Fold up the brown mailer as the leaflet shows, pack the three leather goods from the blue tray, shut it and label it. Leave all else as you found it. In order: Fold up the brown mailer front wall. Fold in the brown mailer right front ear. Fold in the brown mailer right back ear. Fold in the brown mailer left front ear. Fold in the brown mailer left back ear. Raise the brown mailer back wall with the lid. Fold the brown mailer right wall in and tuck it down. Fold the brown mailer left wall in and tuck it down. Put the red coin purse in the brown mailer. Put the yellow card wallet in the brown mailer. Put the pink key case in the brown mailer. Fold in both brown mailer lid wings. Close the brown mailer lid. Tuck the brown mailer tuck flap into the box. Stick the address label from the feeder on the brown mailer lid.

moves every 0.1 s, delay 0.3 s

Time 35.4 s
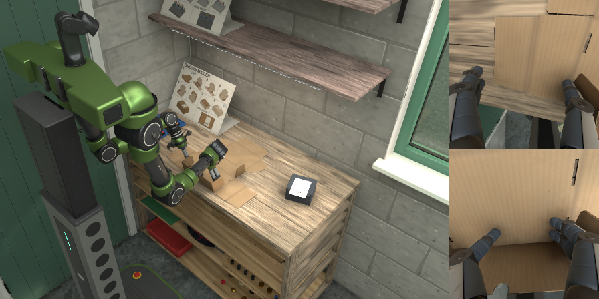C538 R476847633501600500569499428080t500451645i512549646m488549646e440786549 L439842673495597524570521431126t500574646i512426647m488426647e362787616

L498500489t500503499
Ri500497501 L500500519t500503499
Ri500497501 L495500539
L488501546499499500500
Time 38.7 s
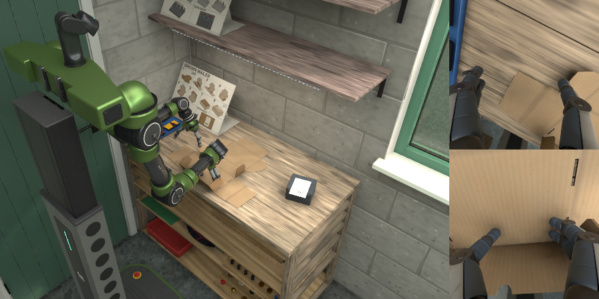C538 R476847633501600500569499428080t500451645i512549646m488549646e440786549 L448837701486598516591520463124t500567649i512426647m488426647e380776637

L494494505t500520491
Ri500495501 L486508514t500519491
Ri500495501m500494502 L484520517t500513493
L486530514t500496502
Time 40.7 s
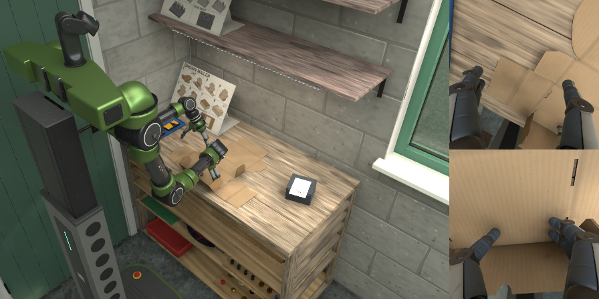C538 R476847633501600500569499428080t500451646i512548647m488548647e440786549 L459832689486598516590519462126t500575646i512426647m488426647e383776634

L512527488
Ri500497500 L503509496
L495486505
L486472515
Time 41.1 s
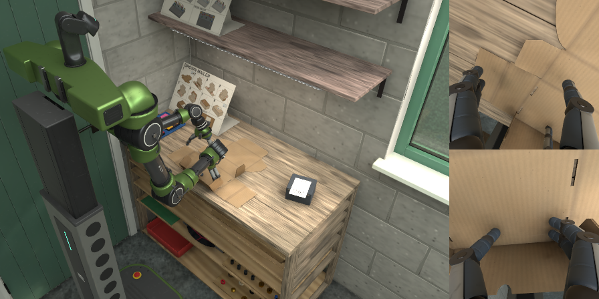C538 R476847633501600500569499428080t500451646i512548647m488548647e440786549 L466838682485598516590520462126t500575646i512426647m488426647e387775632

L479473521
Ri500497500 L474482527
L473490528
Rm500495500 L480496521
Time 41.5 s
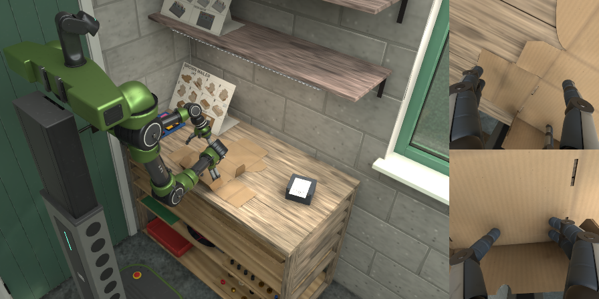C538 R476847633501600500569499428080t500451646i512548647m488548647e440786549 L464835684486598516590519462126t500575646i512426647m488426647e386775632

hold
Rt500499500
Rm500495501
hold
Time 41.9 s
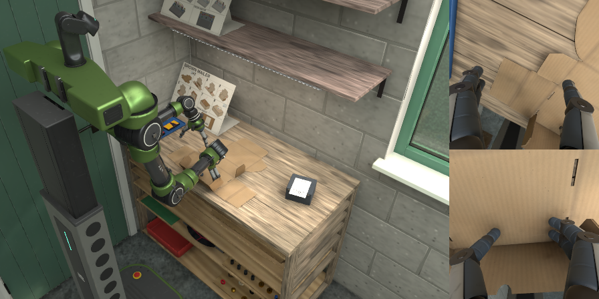C538 R476847633500600500569500428080t500451646i512548646m488548646e440786549 L456831692486598515590519461126t500575646i512426647m488426647e383776634

Ri500498501 L499499501
L491494509
L481492519
L473504528
L470520531
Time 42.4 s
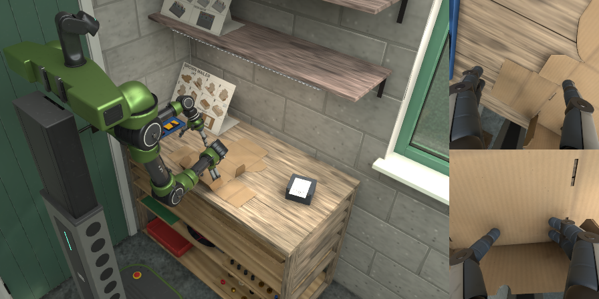C538 R476847633500600500569500428080t500451645i512547646m488548646e440786549 L455831693486598516590519461126t500575646i512426647m488426647e382776635

L477531523
Ri500499501 L487533514
L496531504
L500526500
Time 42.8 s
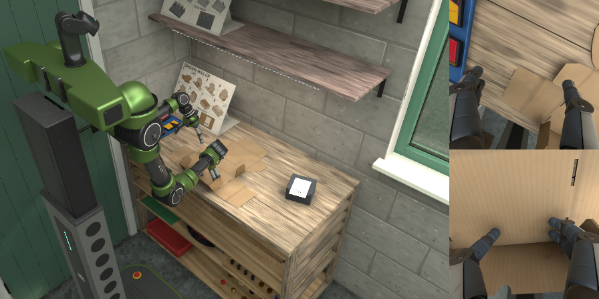C538 R476847633501600500569499428080t500451645i512547646m488548646e440786549 L448832701486598516590519461126t500575646i512426647m488426647e379776638

Rm500494502 L504516496
L506507495
L506502494
Ri500499501 L506500493t500501499
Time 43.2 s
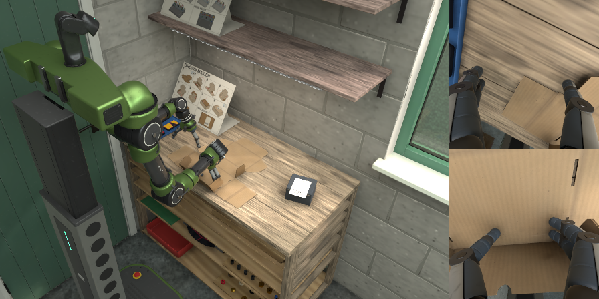C538 R476847633501600500569499428080t500451645i512548646m488549646e440786549 L444843704486598515590519461126t500575646i512426647m488426647e379775639

L505496494
Rt500499500m500494501 L505491495
L505486495t500504498
L506483494t500505498
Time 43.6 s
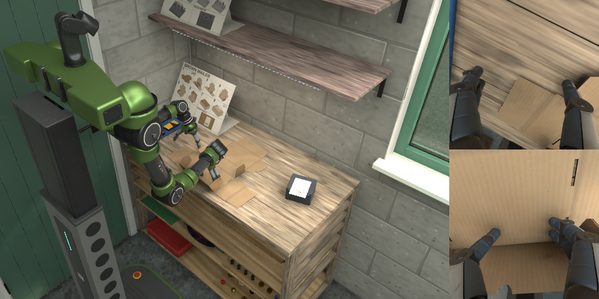C538 R476847633501600499569499428080t500451645i512548647m488548647e440786549 L446844702486598516590519462126t500574646i512426647m488426647e379775639

L507481492t500506498
Rm500493501 L509481490t500506498
L511481488t500505498
L511483489
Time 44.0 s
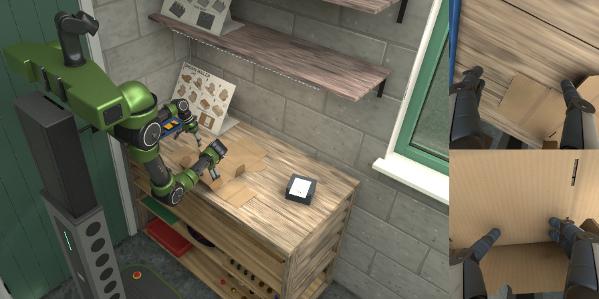C538 R476847633501600499569499428080t500451645i512548647m488549647e440786549 L448840701486598516590519462126t500572646i512426647m488426647e379776638

L502486499t500501499
Rm500493500 L491491510
L483504517
Rt500499501 L482518518t500499500
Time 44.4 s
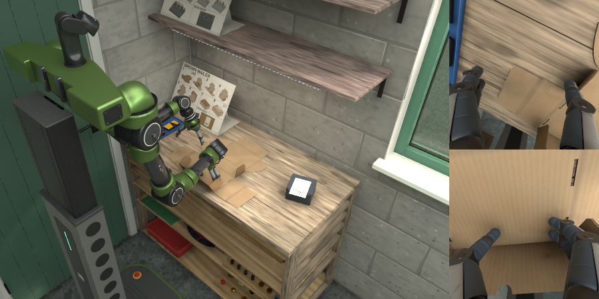C538 R476847633501600499569499428080t500451645i512548647m488548647e440786549 L451834697486598516590519461126t500577645i512426647m488426647e380776636

Ri500500501 L486530514
Ri500501500 L492534509t500498501
L500525501
L506512494
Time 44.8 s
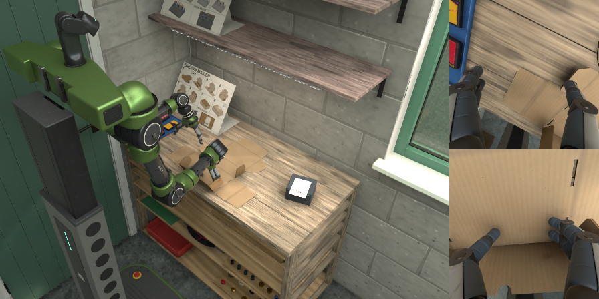C538 R476847633501600500569499428080t500451645i512547647m488548647e440786549 L447834701486598516590519461126t500577644i512426647m488426647e379776638

Rm500494501 L510495491
L510483490
L511477489
L513477487
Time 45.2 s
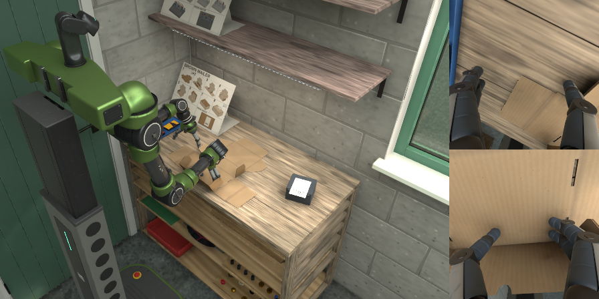C538 R476847633501600500569500428080t500451646i512548646m488548646e440786549 L446843703486598515590519461126t500576645i512426647m488426647e379776639

L515481484
Rt500499500 L517484482
L519489480
Ri500501501 L522493478
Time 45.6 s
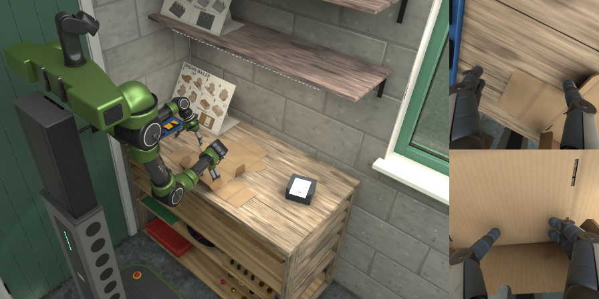C538 R476847633500600500569500428080t500451646i512548646m488548646e440786549 L449836699486598516590519462126t500575645i512426647m488426647e380776637

L524499476
L525504475
L523512476
L521519479
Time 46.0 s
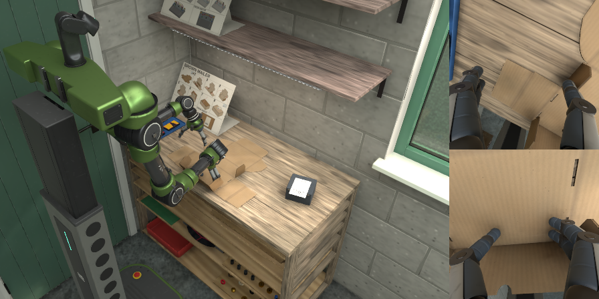C538 R476847633501600500569499428080t500451645i512548646m488548646e440786549 L456832692486598516590519462126t500575646i512426647m488426647e382776634

L517526483
L512527488
L503509496t500502500
L495487505
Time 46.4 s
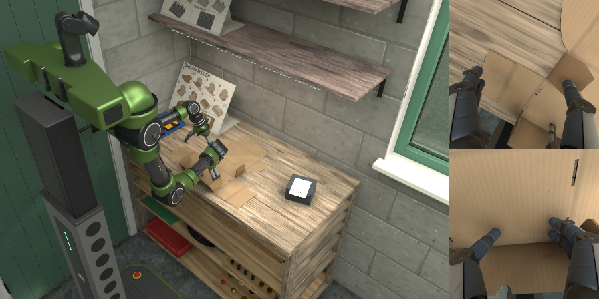C538 R476847633501600500569499428080t500451645i512548646m488548646e440786549 L464835684486598516590520462126t500574646i512426647m488426647e386775632

L486473515t500501500
L479473521
L474481527t500499500
L473489528
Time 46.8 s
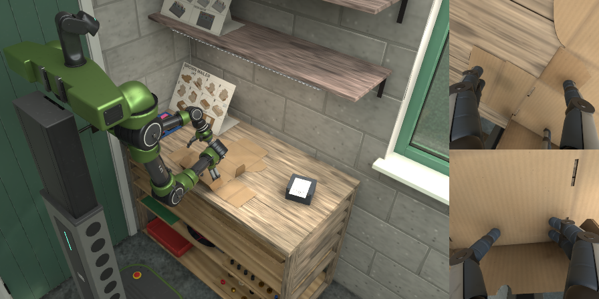C538 R476847633501600500569499428080t500451645i512548647m488548646e440786549 L466839682486598516590519461126t500576646i512426647m488426647e387775631

L481496521
L490499510
Rt500498501
L500500500
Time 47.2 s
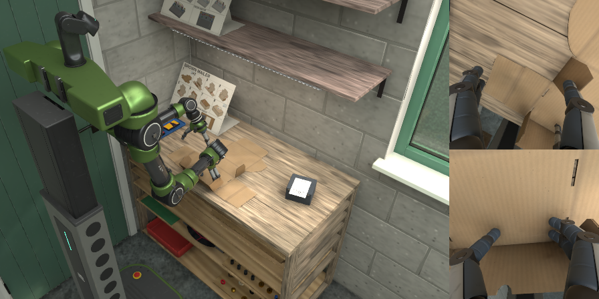C538 R476847633501600500569499428080t500451645i512548647m488548646e440786549 L458831690486598516590519461126t500576646i512426647m488426647e383776634

hold
hold
Ri500502501
Rt500498500 L503493499499502499500t500491500i500508500m500508500
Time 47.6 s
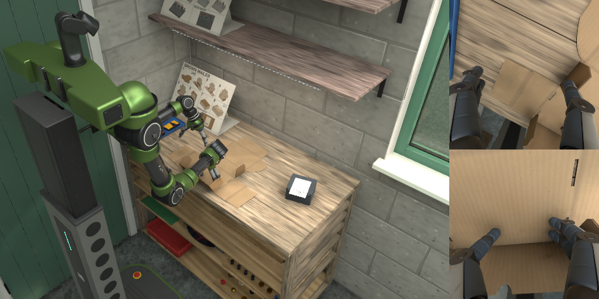C538 R476847633501600500569499428080t500451646i512548647m488548646e440786549 L455831693486598516590519461126t500575646i512426647m488426647e382776635

L508480498498504499500t500488500i500512500m500512500
L517474495496508498500
L527479492494513496500t500490499i500509499m500510499
Rt500498500 L534488490492517495500t500489499i500510499m500510499
L537494489491519495500t500489500i500510500m500511500
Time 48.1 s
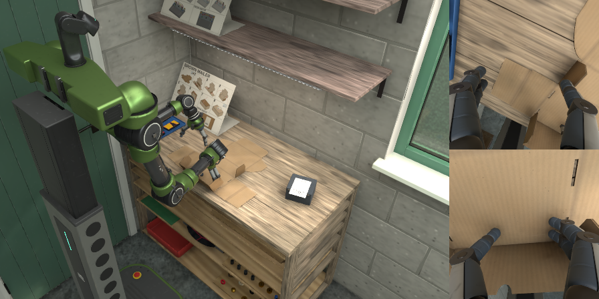C538 R476847633501600500569499428080t500451646i512548647m488548647e440786549 L456829692487598515590518460118t500568646i512433648m488433647e383775635

L536497489491518495500t500488500i500511500m500512500
L533501490492517495500t500487500i500512500m500513500
Rm500494501 L527508492494513496500t500488500i500511500m500512500
Ri500502500 L520517494496509497500t500488500i500512500m500512500
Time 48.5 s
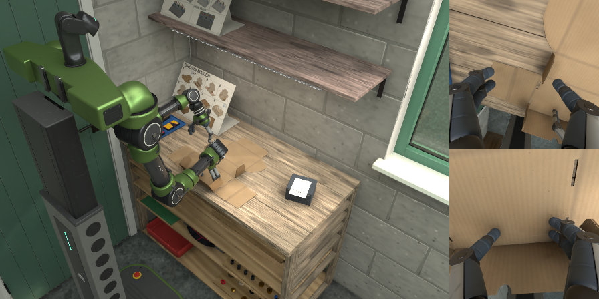C538 R476847633501600500569499428080t500451646i512548647m488548647e440786549 L467823689494599509582510443093t500555645i512445647m488446646e390770639

L512526495497505498500t500488500i500512500m500512500
L506532497t500488500i500512500m500512500
L502529498t500488500i500512500m500512500
L501518499t500493500i500512500m500510500
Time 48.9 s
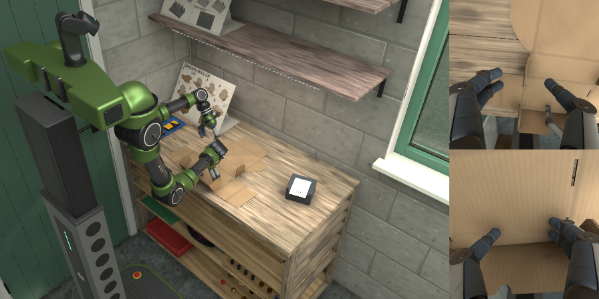C538 R476847633501600500569499428080t500451646i512548647m488548647e440786549 L477825686499600501571502430065t500541645i512458647m488460647e398762644

Lt500492498i500507499m500506499
Ri500503500 Lt500497500i500503500m500503500
Lt500493499i500505499m500505499
Lt500484495i500513497m500513497
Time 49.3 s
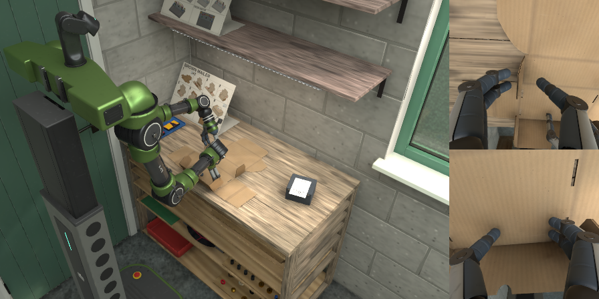C538 R476847633501600500569499428080t500451646i512548647m488548647e440786549 L478835685500600500569500428038t500528646i512472647m488473647e400758646

Lt500496500i500505500m500504500
Lt500498502i500503501m500503501
Rt500498499 Lt500502503i500501502m500501502
Lt500498502i500503501m500503501
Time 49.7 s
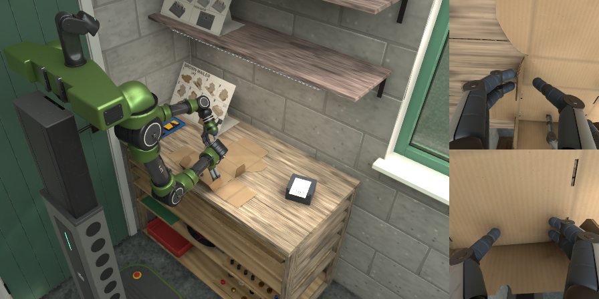C538 R476847633501600500569499428080t500451646i512548646m488548647e440786549 L479835685500600500569500428024t500520644i512479646m488480646e400758646

Ri500503501 Lt500495500i500505500m500505500
Lt500495500i500506500m500505500
Rt500498501 Lt500494500i500506500m500505500
Lt500495500i500505500m500505500
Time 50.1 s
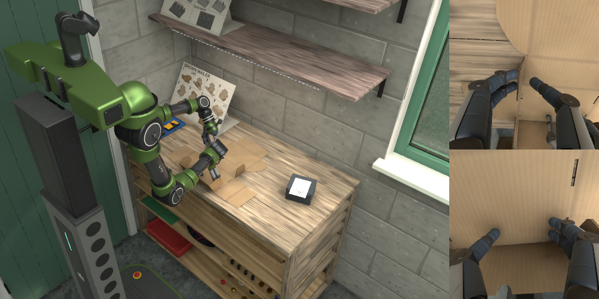C538 R476847633501600499569499428080t500451645i512548646m488548646e440786549 L479835685500600500570500428017t500517646i512483647m488483647e400758646

Lt500495500i500506500m500505500
Lt500495500i500506500m500505500
Lt500496500i500506500m500505500
Lt500493496i500506497m500506497
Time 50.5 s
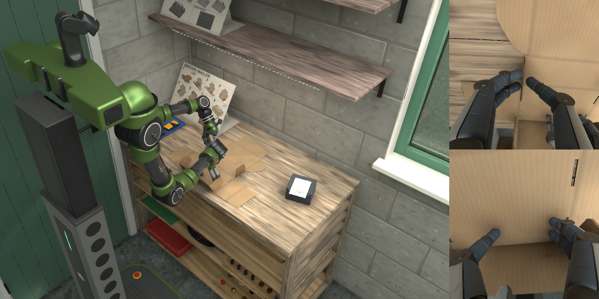C538 R476847633501600499569499428080t500451645i512548647m488548647e440786549 L478835685500600500570500428005t500511646i512489647m488489647e400758646

Ri500503500 L498500498503500498500t500481489i500515492m500514493
Rt500498501 L495497494507500493500t500471480i500523486m500522487
L491494489512500488500t500471480i500524486m500523487
L488493485514501485500i500524486m500523487
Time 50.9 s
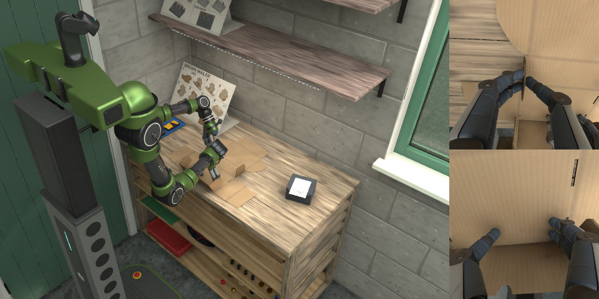C538 R476847633501600500569499428080t500451645i512548647m488548647e440786549 L479835685500600500570500428000t500509646i512492648m488492647e400758646

L486493484514501485500
L485495484514500485500t500472482
L485497484514500485500
L485498484514500485500
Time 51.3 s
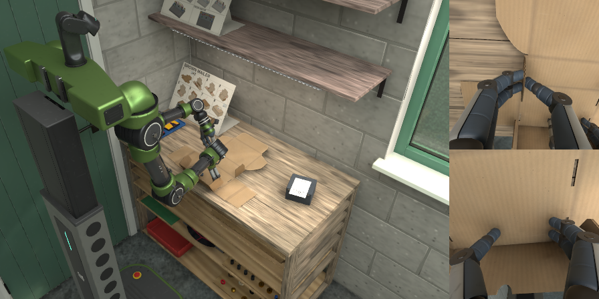C538 R476847633501600500569499428080t500451646i512548647m488548647e440786549 L476834682511599512570500428000t500506644i512493646m488493646e389771636

L485500483514500486500
L485502483514500486500
Rt500498500 L485504483514501485500
L485506484514501485500
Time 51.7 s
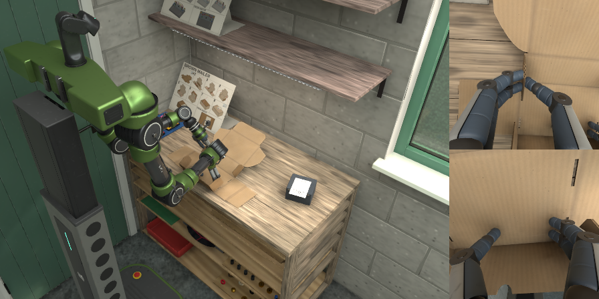C538 R476847633500600500570500428080t500451646i512548647m488548647e440786549 L472832678529591528570500428000t500506644i512493646m488493646e374783624

L485508484514501485500
L486510484514501486500
R499500498501501500500t500499500 L486512484513501486500
R496482495502503498500 L487514484513500486500
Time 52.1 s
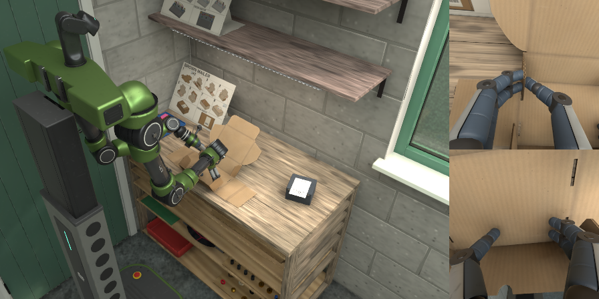C538 R476847633500600500570499428081t500450646i512548646m488548647e440786549 L467832674545578543570500428000t500506644i512493646m488493646e360788613

R492465493505506495500i500503500 L488513487511500489500
R487454490508510491500t500503500i500498500m500499500
R483456487510512489500t500501500m500504499
R481461485510513488500m500505499 L497506496
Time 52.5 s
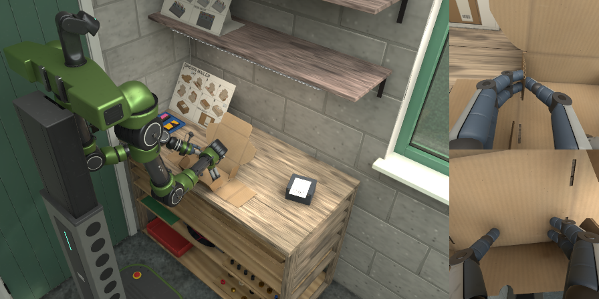C538 R476846632501600500569499428081t500450646i512550647m488545647e440787548 L464834670558560555569500428000t500506644i512493646m488493646e348790604

R476469480508511490500 L498506497i500524488m500524486
R470481473506508493500
R466496468
R468509469
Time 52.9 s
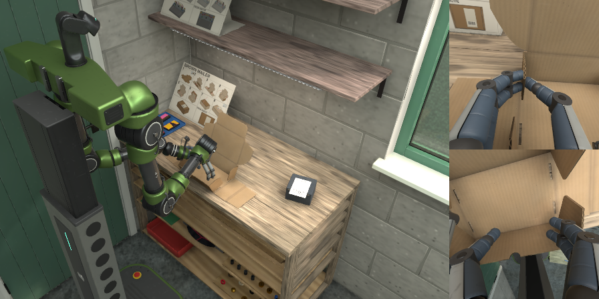C538 R472833630512599508561499421079t500451646i512549647m488545647e431789536 L462835668561552560570500428000t500506644i512493645m488493646e344790602

R478518478
R491524491
R503522503
R512513511
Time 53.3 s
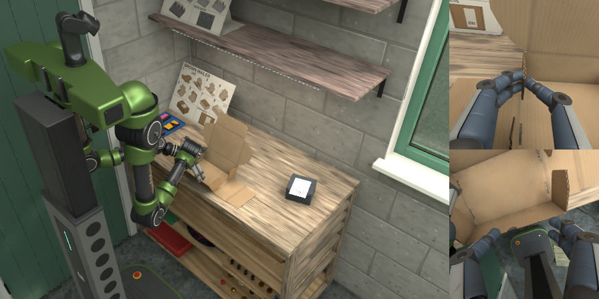C538 R461827620521597513553500415080t500451646i512548647m488548647e423789520 L462835668561552559570500428000t500506644i512493645m488493646e344790602

R517504516
R519500518
R516499515 L498508497500501499500
R509499509 L497511496503501496500
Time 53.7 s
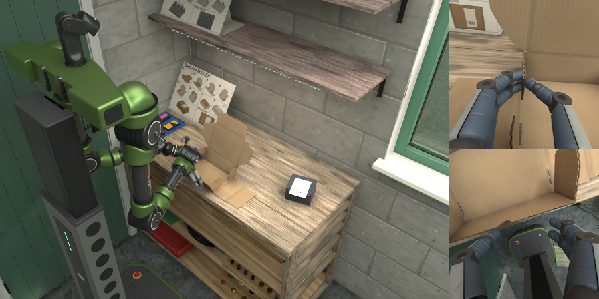C538 R460834619520597513553500415080t500451646i512548647m488548647e422789519 L462835668561552559570500428000t500506644i512493645m488493646e344790602

L495513494506501494500
R501499502501501499500 L495515494507500494500
L495516495507500494500
Rt500496499 L496516496506500494500
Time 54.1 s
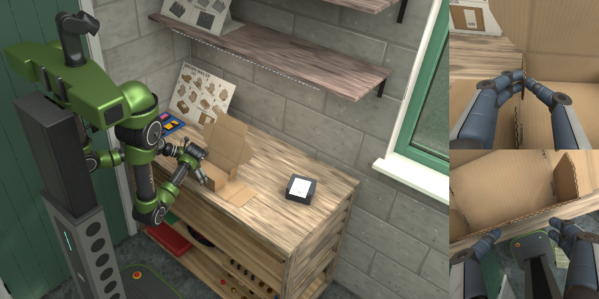C538 R465835623520597513554500416078t500453646i512548647m488548647e425790525 L462835668563550560569499428000t500506644i512493646m488493646e344790602

L496516497505501495500
R501500502t500495499
hold
Rt500495500
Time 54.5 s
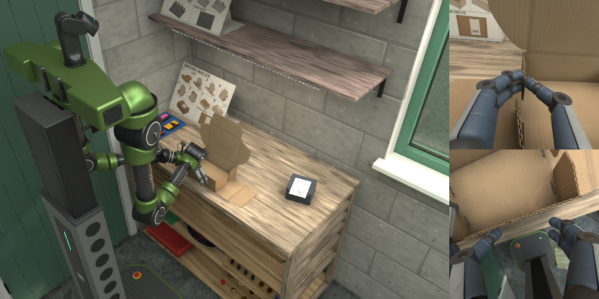C538 R465834624521597513553500415077t500453646i512548647m488548647e425790525 L460837666567537565570500428000t500506644i512493645m488493646e341790600

Rt500495500 L500511501499500502500
hold
Rt500495500
Rt500495500
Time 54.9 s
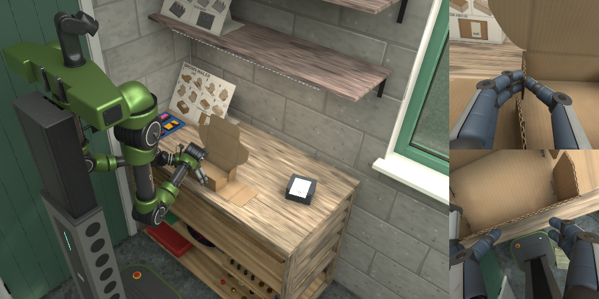C538 R465835623521597513553500415078t500452645i512548647m488548647e425790525 L460838666568534565569500428000t500506644i512493645m488493646e341789600

R501497495t500486500i500507500m500508500
R503494482499500500500t500475498i500516500m500516500
R511492469498499499500t500466495i500523500m500519501
R524493459496498498500t500479498i500520499m500519500
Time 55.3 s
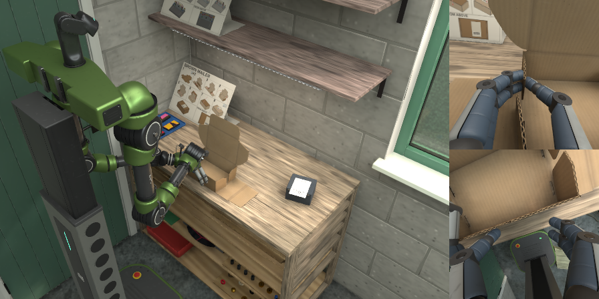C538 R465834623521597513553500415080t500451645i512548647m488548647e425790525 L460838666568534565570500428000t500506644i512493645m488493646e341790600

R535495455495497497500t500494500i500512499m500513499
R541496454494496497500t500504503m500507499
R544497456494496497500
R546498459494496497500t500503501
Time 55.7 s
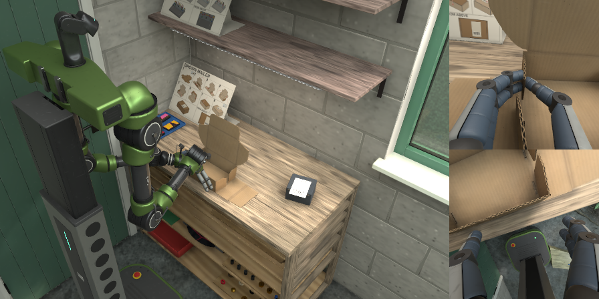C538 R470832613522597511555497416126t500419643i512572647m488570647e422789521 L460838666568534565570500428000t500506644i512493645m488493646e341789600

R548499463495496497500
R551500468495496497500t500501500
R554501474495497497500
R557503480495497498500
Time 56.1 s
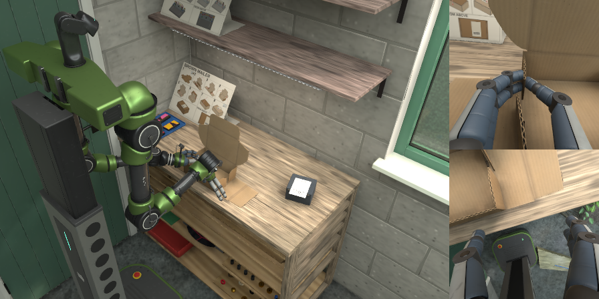C538 R485831597525597507559491420126t500424645i512574646m488574646e419789521 L460838666568534565570499428000t500506644i512493645m488493646e341790600

R560504485495497498500
R562505488495497498500
R563506491496498498500
R563506492496498498500
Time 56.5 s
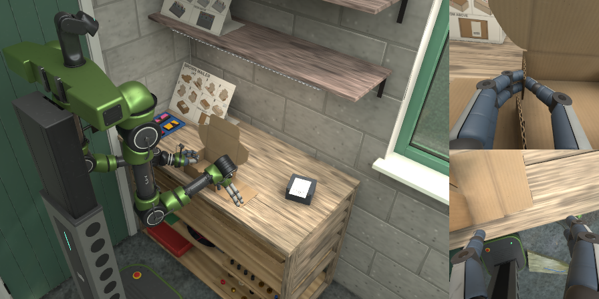C538 R503831588527596503562485423126t500425645i512574646m488574646e425790527 L460838666568534565570500428000t500506644i512493645m488493646e341790600

R556510490497498498500
R546517486
R533520486498499499500
R521517489
